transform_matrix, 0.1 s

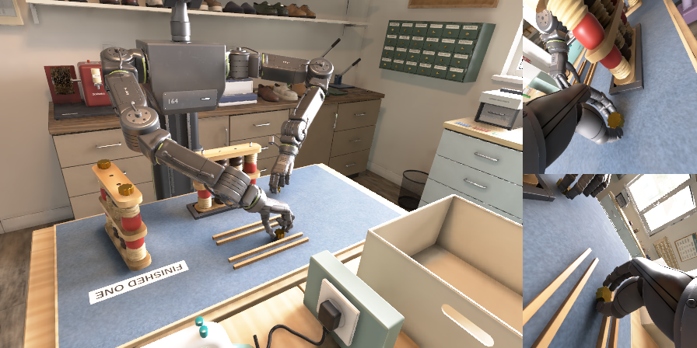R 636 54 31, 25 17 -95, -1 98 18, 26, tips 13 19 105, 20 57 106, 5 58 105, -8 34 56, -18 33 50. L 437 177 30, 0 0 -100, -59 81 0, 27, tips 12 -19 105, 20 -58 105, 5 -59 105, -9 -34 55, -18 -33 50. Base. Camera 1161 -347 526, -75 48 -45, 51 86 5
right matrix: -0.967 -0.008 0.255 0.636 0.037 0.984 0.171 0.054 -0.252 0.175 -0.952 0.031; gripper: 0.026; thumb: 0.013 0.019 0.105; index: 0.020 0.057 0.106; middle: 0.005 0.058 0.105; ring: -0.008 0.034 0.056; little: -0.018 0.033 0.050
left matrix: -0.805 -0.593 0.000 0.437 -0.593 0.805 0.001 0.177 -0.001 0.000 -1.000 0.030; gripper: 0.027; thumb: 0.012 -0.019 0.105; index: 0.020 -0.058 0.105; middle: 0.005 -0.059 0.105; ring: -0.009 -0.034 0.055; little: -0.018 -0.033 0.050
base: 0.000 0.000 0.000

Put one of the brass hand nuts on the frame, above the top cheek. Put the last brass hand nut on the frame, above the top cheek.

right matrix: -0.966 -0.007 0.257 0.637 0.038 0.985 0.170 0.054 -0.254 0.174 -0.951 0.029; gripper: 0.020; thumb: 0.013 0.020 0.105; index: 0.020 0.052 0.105; middle: 0.005 0.055 0.105
left matrix: -0.805 -0.593 0.002 0.437 -0.593 0.805 0.001 0.177 -0.002 -0.001 -1.000 0.029; gripper: 0.024; thumb: 0.012 -0.017 0.104; index: 0.020 -0.053 0.105; middle: 0.005 -0.055 0.105; little: -0.018 -0.033 0.051
